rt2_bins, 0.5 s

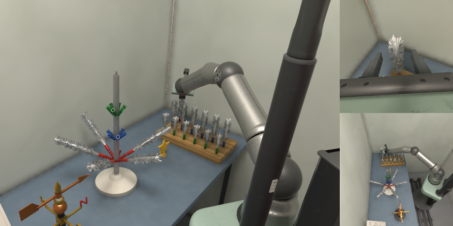R 884 -69 190, 79 -36 -51, -41 -91 0, 58. Base. Camera -441 520 787, 83 -33 -45, -33 -94 8

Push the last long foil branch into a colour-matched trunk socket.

0 156 116 110 128 128 128 121 128 128 128
